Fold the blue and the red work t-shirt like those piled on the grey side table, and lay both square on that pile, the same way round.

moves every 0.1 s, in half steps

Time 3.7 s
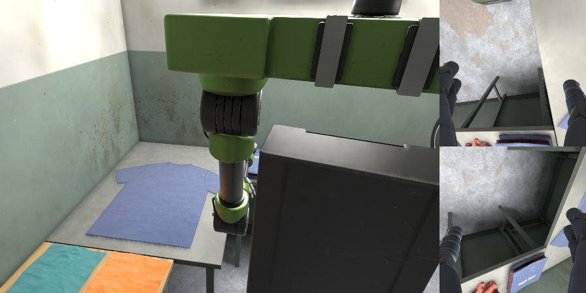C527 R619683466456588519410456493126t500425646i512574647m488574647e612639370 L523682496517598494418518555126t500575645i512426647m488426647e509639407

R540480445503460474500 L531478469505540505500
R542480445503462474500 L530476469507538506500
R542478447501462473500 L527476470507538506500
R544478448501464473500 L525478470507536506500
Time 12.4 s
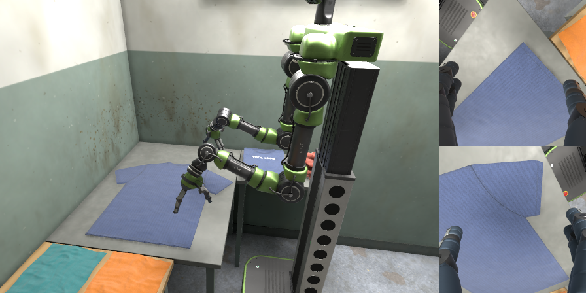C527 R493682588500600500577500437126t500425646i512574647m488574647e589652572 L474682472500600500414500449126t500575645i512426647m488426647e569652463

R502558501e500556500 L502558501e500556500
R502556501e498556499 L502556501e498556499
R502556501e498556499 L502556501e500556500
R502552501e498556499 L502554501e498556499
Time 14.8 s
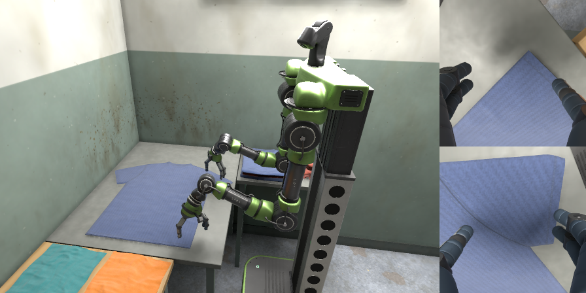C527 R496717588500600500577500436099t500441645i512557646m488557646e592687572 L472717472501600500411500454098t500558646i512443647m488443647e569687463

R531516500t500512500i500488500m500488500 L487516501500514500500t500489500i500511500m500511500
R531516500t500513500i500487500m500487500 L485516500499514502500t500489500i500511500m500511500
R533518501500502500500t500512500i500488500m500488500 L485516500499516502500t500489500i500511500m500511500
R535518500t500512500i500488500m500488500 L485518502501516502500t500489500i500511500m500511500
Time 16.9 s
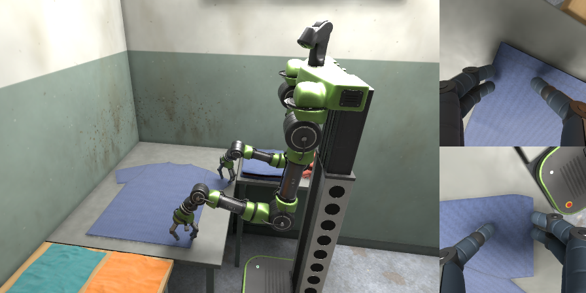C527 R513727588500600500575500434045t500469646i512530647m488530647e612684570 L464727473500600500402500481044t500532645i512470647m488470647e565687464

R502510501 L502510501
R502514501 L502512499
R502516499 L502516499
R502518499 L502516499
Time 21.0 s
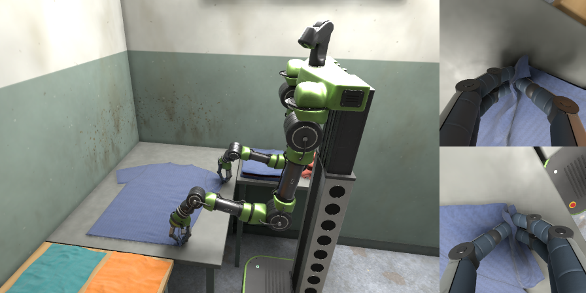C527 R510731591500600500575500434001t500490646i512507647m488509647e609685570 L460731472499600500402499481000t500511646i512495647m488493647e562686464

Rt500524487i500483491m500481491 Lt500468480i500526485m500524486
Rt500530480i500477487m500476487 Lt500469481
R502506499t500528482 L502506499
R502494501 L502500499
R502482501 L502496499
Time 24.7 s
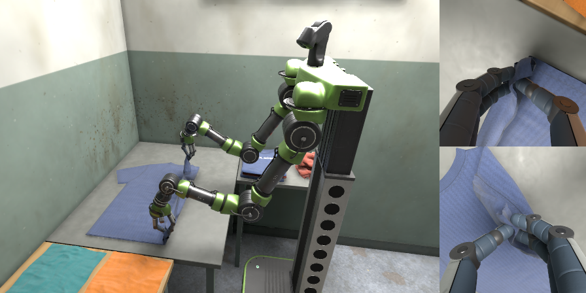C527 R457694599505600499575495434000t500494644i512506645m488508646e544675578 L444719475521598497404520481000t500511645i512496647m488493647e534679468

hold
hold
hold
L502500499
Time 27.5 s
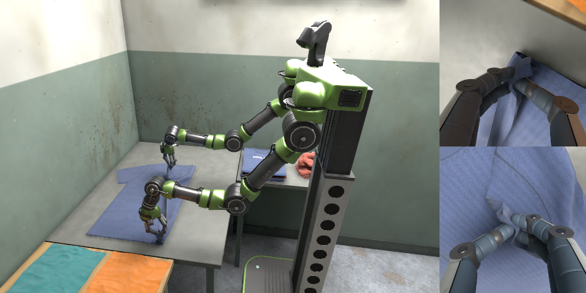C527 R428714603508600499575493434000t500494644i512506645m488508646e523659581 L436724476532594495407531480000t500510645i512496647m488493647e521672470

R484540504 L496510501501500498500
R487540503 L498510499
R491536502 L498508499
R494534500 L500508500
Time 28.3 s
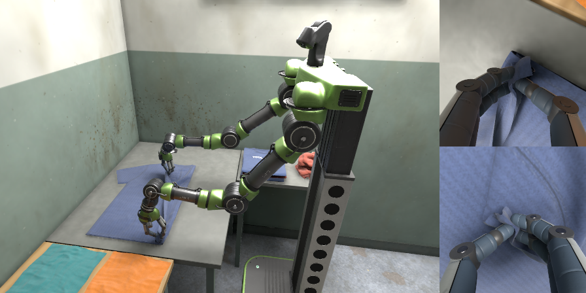C527 R425725604509600499575493434000t500494644i512506645m488508646e519654581 L435728476533594495407532480000t500510645i512496647m488493647e519671470

R502518501 L502504499
hold
hold
hold
hold
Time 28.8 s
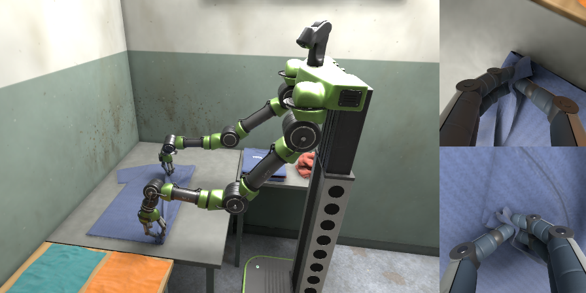C527 R425727604508600499575493434000t500494644i512506645m488508646e518654581 L435728476533594495407532480000t500510645i512496647m488493647e519671470

R509490498 L506498500
R515480498 L509494498
R519472497 L513492499
R526470497 L513490499499500502500
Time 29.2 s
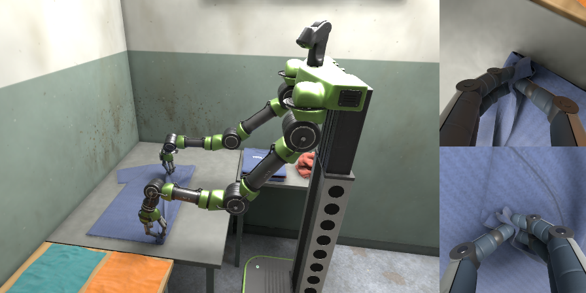C527 R426725603508600499575493434000t500494644i512506645m488508646e520656581 L436727476533594495407532480000t500510645i512496647m488493647e520671470

R526468495 L513488497
R530468496 L515488498499498502500
R530466496 L515488498499498502500
R533466495 L515490498
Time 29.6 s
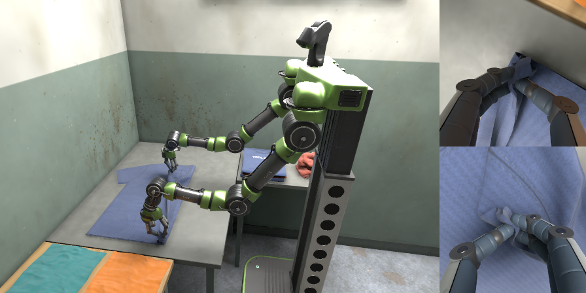C527 R431720603508600499575493434000t500494644i512506645m488508646e525661580 L438726476532595495407531479000t500510645i512496647m488493647e522673470

R535466495 L515490498499500502500
R535466495 L517492499499500502500
R539468494 L518494497
R541468495 L518496497499500504500
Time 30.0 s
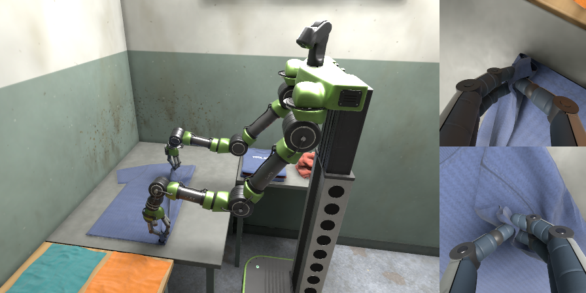C527 R436715602508600499575493434000t500494644i512506645m488508646e530665580 L440725475531595495407530479000t500510645i512496647m488493647e525674470

R548468493 L519496497501500504500
R552468492 L521498498
R559466490 L524498496501500504500
R565466489499500502500 L524498496501500504500
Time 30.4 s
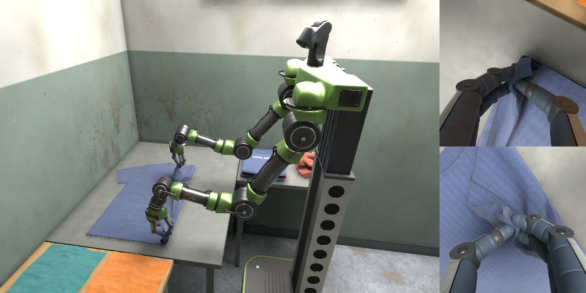C527 R444710601508600499575494434000t500494644i512506645m488508646e536670579 L443725475529596495406527479000t500510645i512496647m488493647e528676469

R569466490 L526498495501500504500
R574466490 L526498495501500504500
R576468490499500502500 L526498495501500504500
R574470490 L524498496500500506500
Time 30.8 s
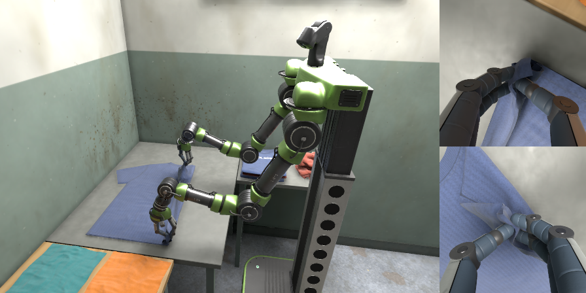C527 R455705599506600499575495434000t500494644i512506645m488508646e545675578 L447725474527596496406525479000t500510645i512496647m488493647e533679468

R567474492501500502500 L524498496
R558476493 L521500498501500504500
R547482495 L517498499
R533486495 L511500499
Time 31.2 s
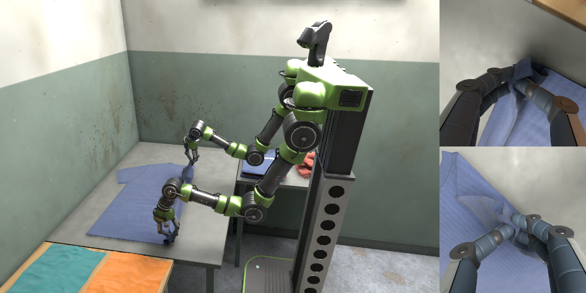C527 R463702598505600500575496434000t500494644i512506645m488508646e552679576 L450725474524597496405523479000t500510645i512496647m488493647e537680468

R517494499
R500500500 L500500500
R484508504499500498500 L496500499499500498500
R472514504499500496500 L494500500499500496500
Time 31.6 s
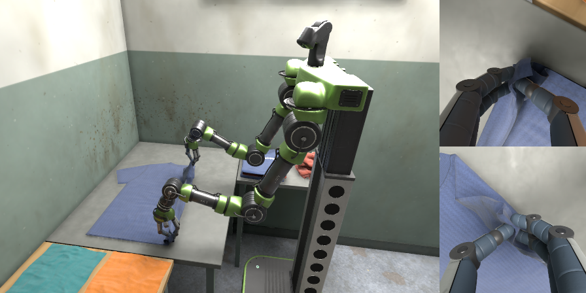C527 R463702598506600499575495434000t500494644i512506645m488508646e553679576 L450725474525597496405524479000t500510645i512496647m488493647e537680468

R461518506497500495500 L489500501498500493500
R454524508498500493500 L487500503498500491500
R450526509498500493500 L487502503498500491500
R448528508500500494500 L487502503498500491500
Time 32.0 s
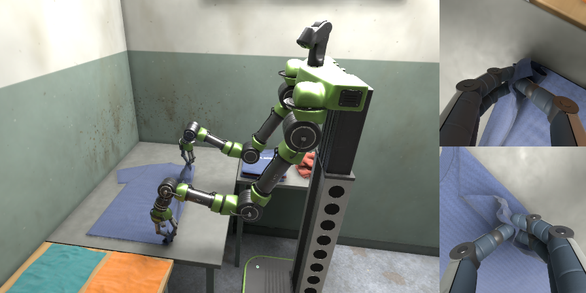C527 R456706599510599498575491434000t500494644i512506645m488508646e546676577 L447725474529595495406528479000t500510645i512496647m488493647e533679468

R450528507500500494500 L487502503500500492500
R452528507500500494500 L487502501500500492500
R459528507500500494500 L489502501500500494500
R463528506 L491502502498500493500
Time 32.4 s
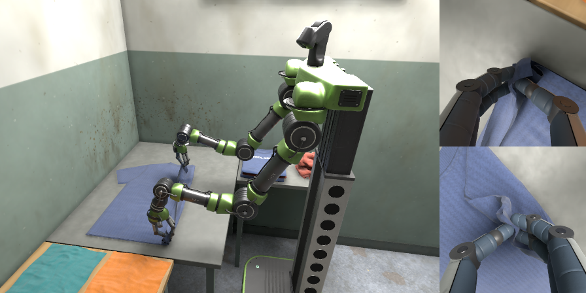C527 R448711600514599498575488434000t500494644i512506645m488508646e539672579 L445726474534594495408532479000t500510645i512496647m488493647e529677469

R465528505499500496500 L491502502
R468528503 L491502502499500496500
R470528504499500496500 L494502500499500496500
R472528504 L494502500499500496500
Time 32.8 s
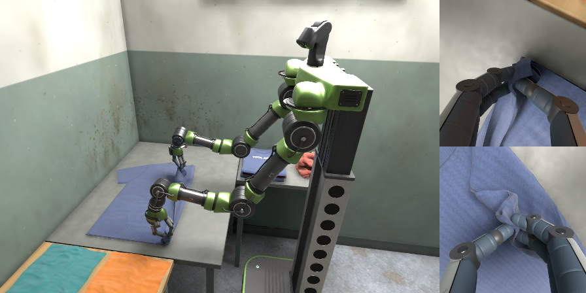C527 R443715601516599497574486434000t500494644i512506645m488508646e533668579 L444726475536593494409534478000t500510645i512496647m488493647e526675469

R474530505 L494504500499500496500
R474530503499500498500 L494504500499500496500
R476530504 L494504500499500496500
R476530504499500498500 L494502500499500496500
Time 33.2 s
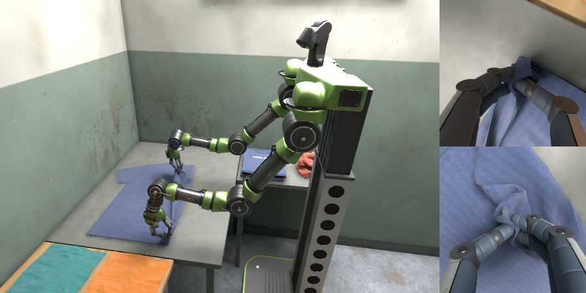C527 R439720602518598497574484435000t500494644i512506645m488508646e528664580 L443727475539592494409536478000t500510645i512496647m488493647e523674470

R479530502501500498500 L496504501499500496500
R481530503501500498500 L496504501499500496500
R481528501501500498500 L498504501
R485526502 L498502501501500496500
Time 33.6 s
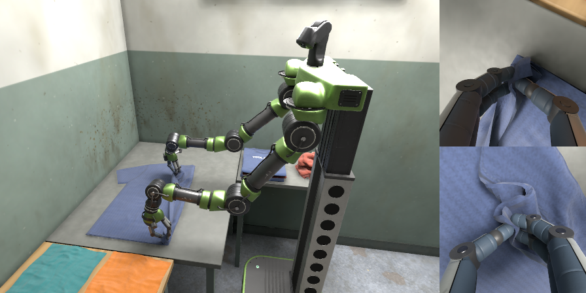C527 R435726602520598497574483435000t500494644i512506645m488508646e524660581 L442728475541591493410538478000t500510645i512496647m488492647e521672470

R489518501501500498500
L500500500
hold
hold
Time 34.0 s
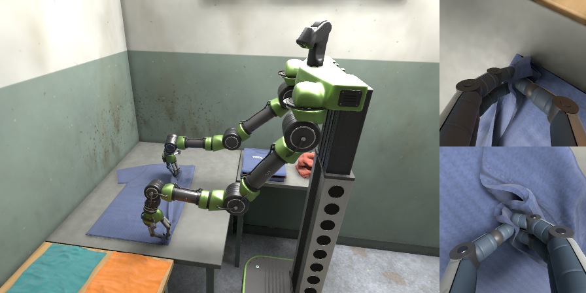C527 R434727602521598497574483434000t500494644i512506645m488508646e521657581 L441728475542591494411540478000t500510645i512496647m488492647e520671470

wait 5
L502498501
hold
hold
R506488500
R509478498499500502500
R513466497
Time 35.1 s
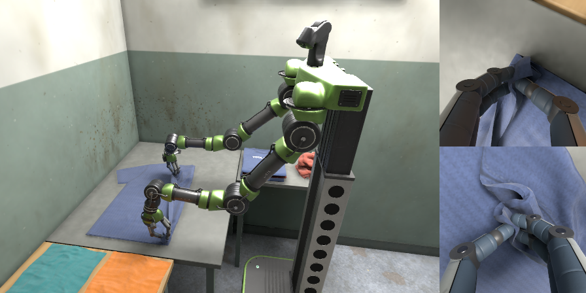C527 R434726602520598497574483435000t500494644i512506645m488508646e521658581 L441728475542591494411540478000t500510645i512496647m488492647e520671470

R517458499499500504500
R521452498501500504500
R528450497501500504500
R531446494501500504500
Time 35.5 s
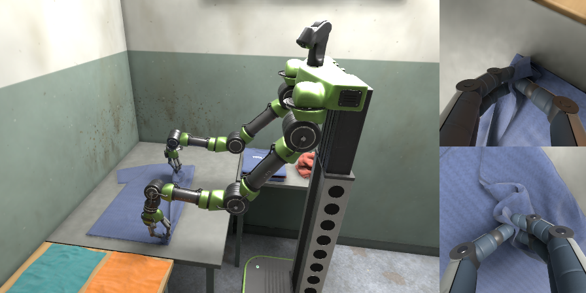C527 R437719602518598497574485434000t500494644i512506645m488508646e526662580 L441728475542591494411540478000t500510645i512496647m488492647e520671470

R535444493501500504500
R539442494501500504500
R543442494500500506500
R550442493500500506500
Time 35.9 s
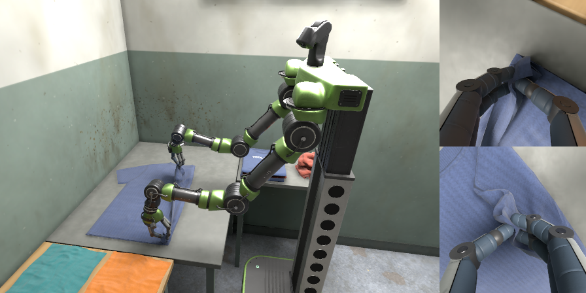C527 R443710601514599498575488434000t500494644i512506645m488508646e532667579 L441728475542591494411540478000t500510645i512496647m488492647e520671470

R556442493500500506500
R562442493502500509500
R569442490502500509500
R576446490502500509500
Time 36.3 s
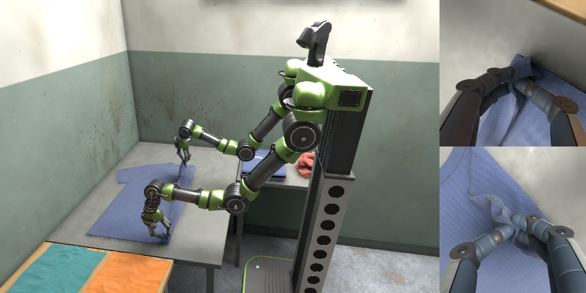C527 R452701599510600499575492434000t500494644i512506645m488508646e540673578 L441728475542591494411540478000t500510645i512496647m488492647e520671470

R580452489502500509500
R580464489
R578476489500500506500
R574488490500500506500
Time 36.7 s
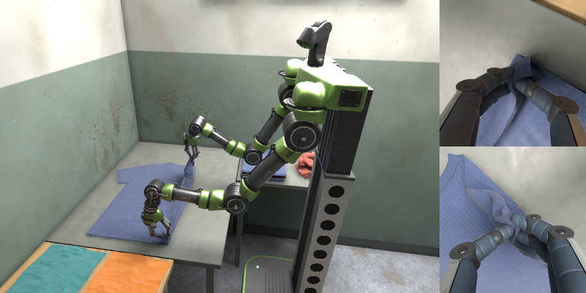C527 R464696598505600499575496434000t500494644i512506645m488508646e550678577 L441728475542591494411540478000t500510645i512496647m488492647e520671470

R572496489500502506500
R567504490
R563508491501500504500
R558512492
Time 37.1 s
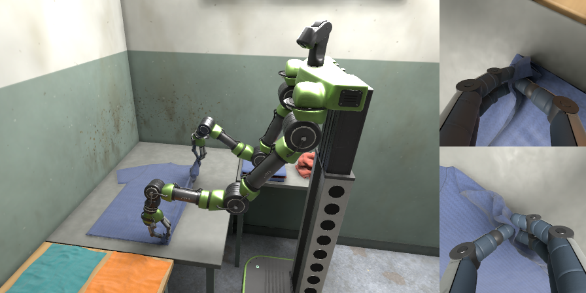C527 R474696596502600500575498434000t500494644i512506645m488508646e560682575 L441728475542591494411540478000t500510645i512496647m488492647e520671470

R554514492501500504500
R550516493
R545518494
R539518494
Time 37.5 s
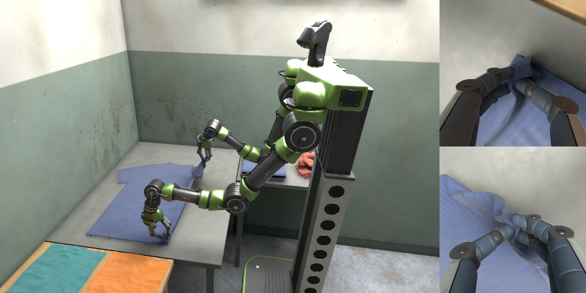C527 R481699595501600500575500434000t500494644i512506645m488508646e569685574 L441728475542591494411540478000t500510645i512496647m488492647e520671470

R535518495
hold
hold
R506500500499500502500
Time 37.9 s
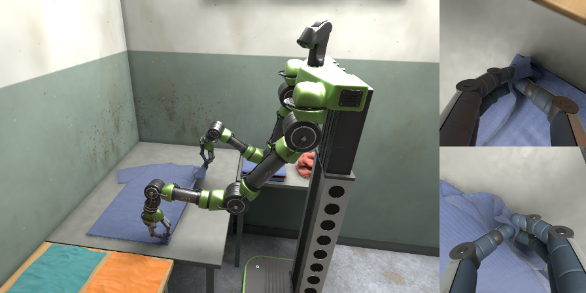C527 R485701594501600500575500434000t500494644i512506645m488508646e573685574 L441728475542591494411540478000t500510645i512496647m488492647e520671470

R504500499
hold
hold
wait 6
R504502499
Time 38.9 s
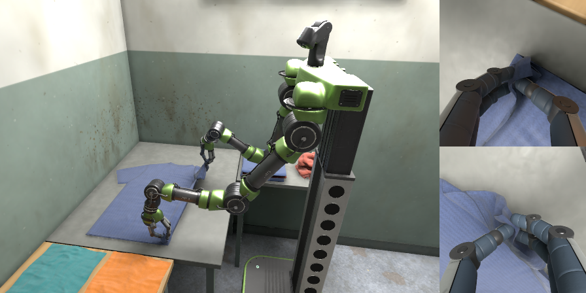C527 R485701594500600500575500434000t500494644i512506645m488508646e574686574 L441728475542591494411540478000t500510645i512496647m488492647e520671470

R509506498
R518514497
R523518494
R529524492
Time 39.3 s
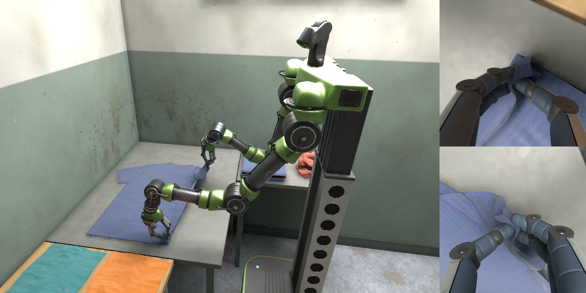C527 R486703594500600500575500434000t500494644i512506645m488508646e577686573 L441728475542591494411540478000t500510645i512496647m488492647e520671470

R534530491
R538534490
R541536489
R543538487
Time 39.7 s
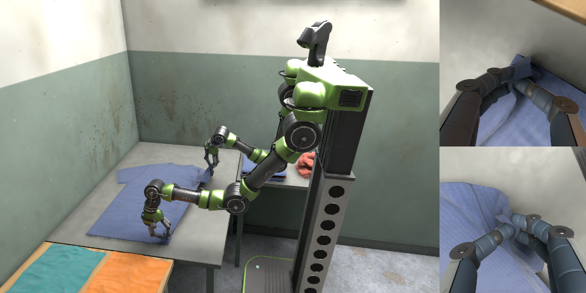C527 R492708592500600500575500434000t500494644i512506645m488508646e584687572 L441728475542591494411540478000t500510645i512496647m488492647e520671470

R543538487
R543538487
R541536489
R536532491
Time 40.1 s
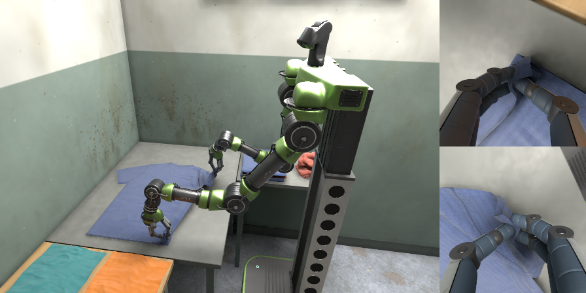C527 R498714590500600500575500434000t500494644i512506645m488508646e593687572 L441728475542591494411540478000t500510645i512496647m488492647e520671470

R531528492
R525522492
R520516495
R514510496
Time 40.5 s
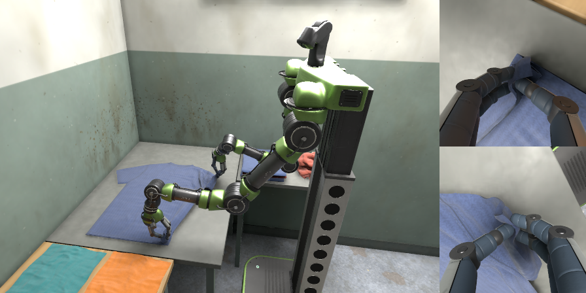C527 R502718589500600500575500434000t500494644i512506645m488508646e598686571 L441728475542591494411540478000t500510645i512496647m488492647e520671470

hold
hold
hold
R495492503
R488484505
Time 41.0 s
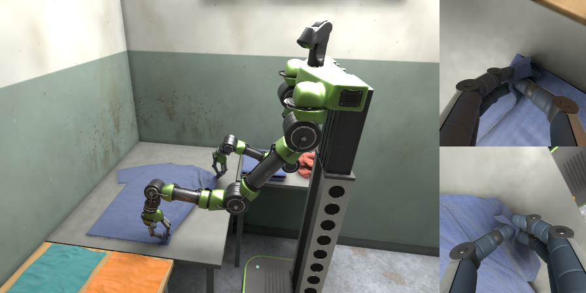C527 R503719589500600500575500434000t500494644i512506645m488508646e599686571 L441728475542591494411540478000t500510645i512496647m488492647e520671470

R481476507
R479472509
R476470510
R472468511
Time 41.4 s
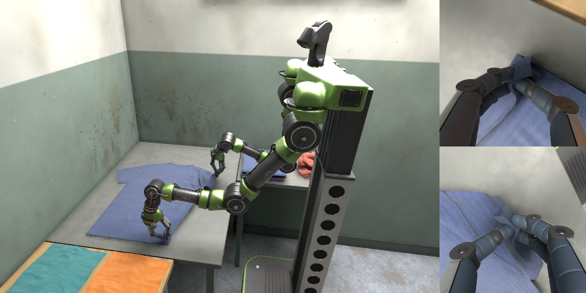C527 R499715590500600500575500434000t500494644i512506645m488508646e594687571 L441728475542591494411540478000t500510645i512496647m488492647e520671470

R468468512
R465468513
R461468512
R459470513
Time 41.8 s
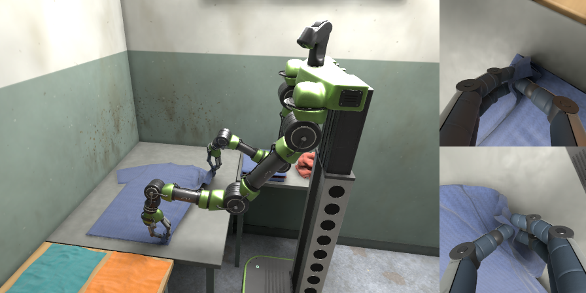C527 R494710592500600500575500434000t500494644i512506645m488508646e587687572 L441728475542591494411540478000t500510645i512496647m488492647e520671470

R457472513
R453472512
R449474511
R445474511501500498500
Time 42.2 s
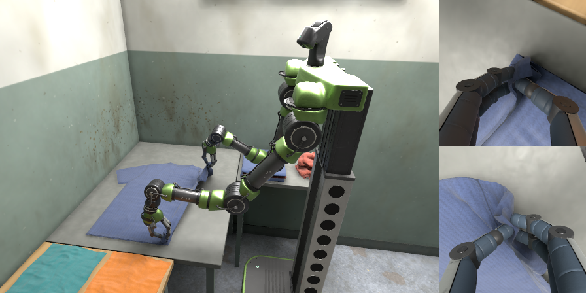C527 R487706594500600500575500434000t500494644i512506645m488508646e578686573 L441728475542591494411540478000t500510645i512496647m488492647e520671470

R442476513
R438478514501500496500
R436480513499500496500
R434482513499500496500
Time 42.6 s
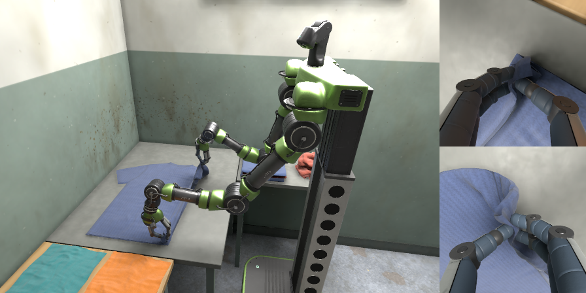C527 R477703596502600500575498434000t500494644i512506645m488508646e566684575 L441728475542591494411540478000t500510645i512496647m488492647e520671470

R434486513500500494500
R434492513500500494500
R432502512500500494500
R432510512500500494500
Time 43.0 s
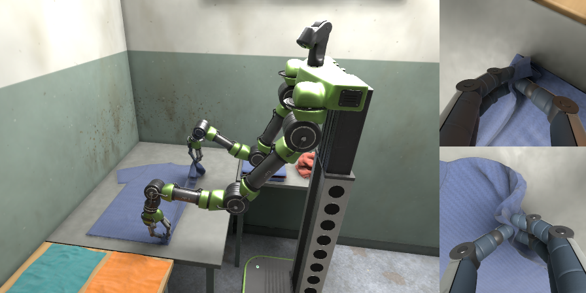C527 R466702598506600499575495434000t500494644i512506645m488508646e555680576 L441728475542591494411540478000t500510645i512496647m488492647e520671470

R430518512500500494500
R432524512498500493500
R435530511
R437534509498500493500
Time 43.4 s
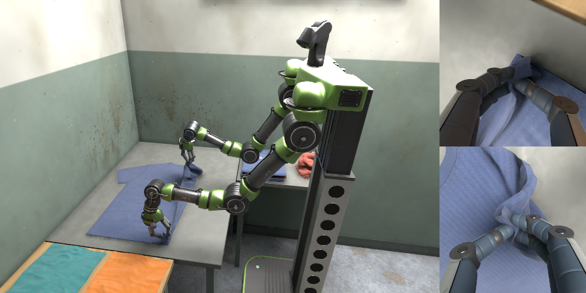C527 R455705600510599498575491434000t500494644i512506645m488508646e545675578 L441728475542591494411540478000t500510645i512496647m488492647e520671470

R443536509500500494500
R448536508500500494500
R452536507500500494500
R457536506500500494500
